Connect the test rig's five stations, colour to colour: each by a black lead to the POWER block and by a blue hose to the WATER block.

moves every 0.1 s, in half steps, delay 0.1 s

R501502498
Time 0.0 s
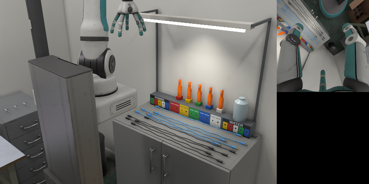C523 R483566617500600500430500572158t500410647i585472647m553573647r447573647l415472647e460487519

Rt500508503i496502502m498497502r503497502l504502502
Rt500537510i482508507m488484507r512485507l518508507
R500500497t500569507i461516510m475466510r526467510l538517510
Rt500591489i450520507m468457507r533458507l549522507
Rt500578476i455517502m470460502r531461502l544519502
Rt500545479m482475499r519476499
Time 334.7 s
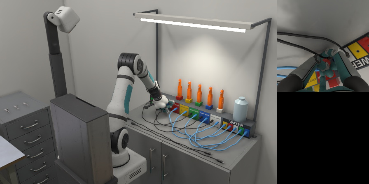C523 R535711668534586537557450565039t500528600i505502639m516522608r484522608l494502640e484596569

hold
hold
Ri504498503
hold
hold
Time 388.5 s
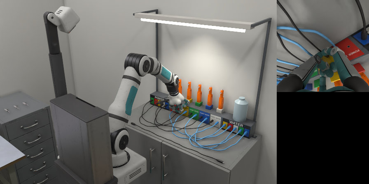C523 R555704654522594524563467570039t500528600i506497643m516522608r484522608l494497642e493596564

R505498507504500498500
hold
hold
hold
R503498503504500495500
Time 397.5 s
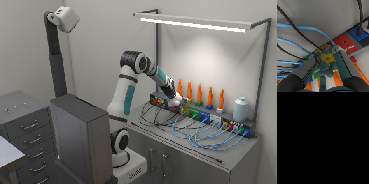C523 R553699653532586539554449567039t500528600i514495646m516522608r484522608l487496647e487590556

R430472466493458505500
R424488467495450503500
R423500468497446503500
R423506471497446503500
R423510474496446502500
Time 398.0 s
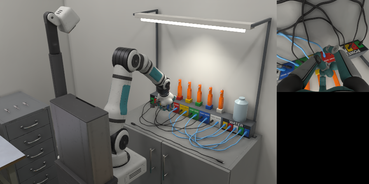C523 R531695645510589545519454587039t500528600i514495646m516522608r484522608l487495647e480583545

R423510474497444500500
R423510474499444502500
R425510472499446502500
R425510472497446500500
R425508472497446500500
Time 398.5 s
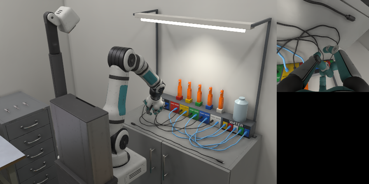C523 R511697639489590543477456587039t500528600i514495646m516522608r484522608l487495647e477582541

R426510474497448500500
R428510475498450499500
R438508478500454500500
R448508481499462502500
R463506485499474502500
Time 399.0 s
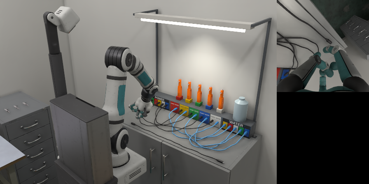C523 R492699632472590532440457567039t500528600i514495646m516522608r484522608l487495647e474581539

R475504490500482500500
R487502494500490500500
hold
hold
hold
hold
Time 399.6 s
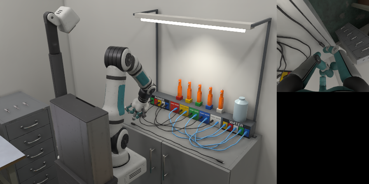C523 R487700630468591528432458560039t500528600i514495646m516522608r484522608l487495647e474581539

R499524502
R495544503
R495548503
R499542502
R500534500
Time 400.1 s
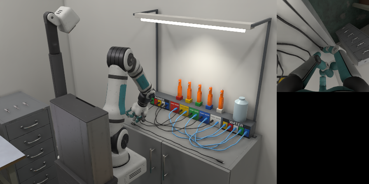C523 R486708631468591528432458560039t500528600i514495646m516522608r484522608l487495647e475582544

R501524498
R500514497
Ri500499502l498498501
Rl497496502
Ri501496504l496494503
Ri490500497l510499497
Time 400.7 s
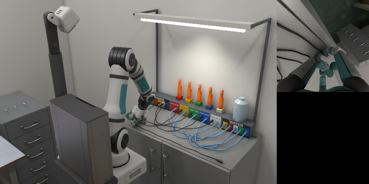C523 R486712631468590529432457560039t500528600i512498646m516522608r484522608l487498646e477584547

Ri478505484l521504485
Ri480505484l520504486
Ri483503487l515502489
Ri486499490
Ri486498491
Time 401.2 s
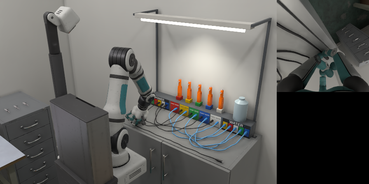C523 R486713631468591528432458560039t500528600i506502642m516522608r484522608l493500642e477584548

Rl512500492
hold
hold
hold
R496482502
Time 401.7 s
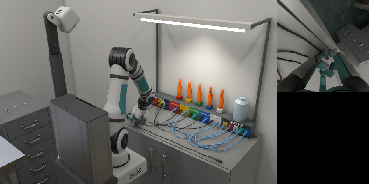C523 R486712631468591528432458560039t500528600i506501642m516522608r484522608l493500642e477584548

R488462511
R469464532
R452478554500502500500
R442488566500504500500
R436494569
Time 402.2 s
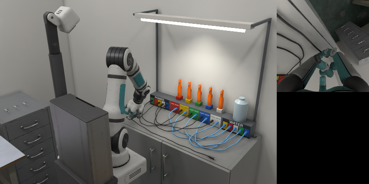C523 R476705642469591529433458561039t500528600i505500643m516522608r484522608l492499643e473584549

R432496571500502500500
R434496572500504500500
R435496571
R435496571502502501500
R434496572502504501500
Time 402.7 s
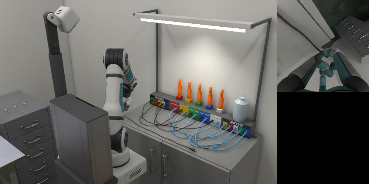C523 R459704661470591529434459563039t500528600i505500643m516522608r484522608l492499643e469588559

R435496571
R435494571502502501500
R437494572502504501500
R445490571500510500500
R459484567500514500500
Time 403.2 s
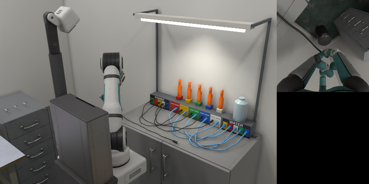C523 R441702682471591529437459566039t500528600i505500643m516522608r484522608l492499643e463596572

R486478553502520501500
R509474540501526498500
R525472530501530498500
R532474524500530500500
R548480513500534500500
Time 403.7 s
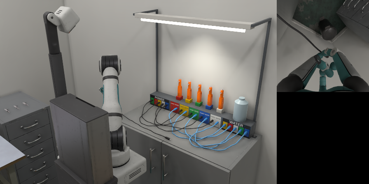C523 R441696695479591535453459579039t500528600i505500643m516522608r484522608l492499643e460601578

R563488505498540499500
R580494493498544499500
R595504484498546499500
R599506480498548499500
R598504481496548499500
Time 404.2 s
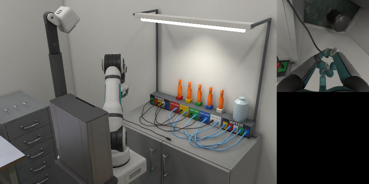C523 R463694694495592539488461591039t500528600i505500643m516522608r484522608l492499643e464599576

R598506481496548499500
R599508480497548500500
R592508479497548500500
R583512477497548500500
R575518473498548499500
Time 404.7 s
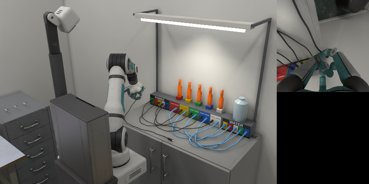C523 R490696689511593534531464588039t500528600i505500643m516522608r484522608l492499643e471598574

R570522474498546499500
R565526486497538500500
R564530500497530500500
R551526510500520500500
R536518513500510500500
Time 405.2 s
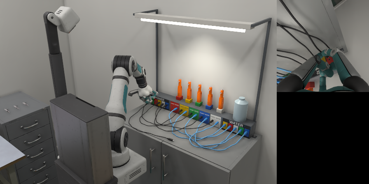C523 R510703686522594526562466571039t500528600i505500643m516522608r484522608l492499643e477603579

R518508507500504500500
hold
R501500498
hold
hold
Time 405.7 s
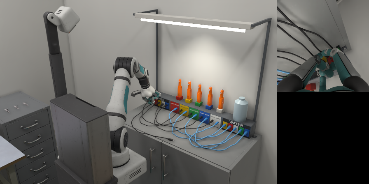C523 R512704687523594525563466570039t500528600i505500643m516522608r484522608l492499643e478604580

R505498504501500498500
R510498510503500497500
R510500510
R506500505
R505498504
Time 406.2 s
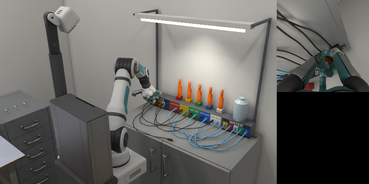C523 R514704690524594526562465570039t500528600i505500643m516522608r484522608l492499643e479606582

R505500504
R505500504
R505500507l513503491
Ri487503491
Ri487504490
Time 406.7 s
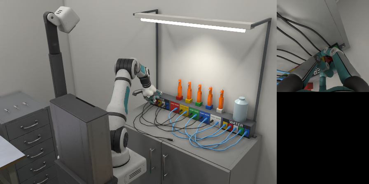C523 R515704691524594526562465570039t500528600i505497643m516522608r484522608l492496643e479607583

R503498500l513505491
hold
hold
R505498504505500497500
R505498507508500493500
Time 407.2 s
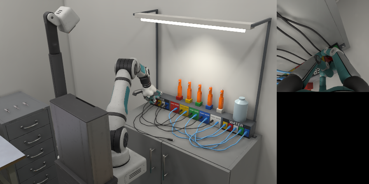C523 R515704691524594526562465570039t500528600i505497643m516522608r484522608l492497643e479607583

R505496507508500493500
R508496506508500493500
R508498506507500495500
hold
hold
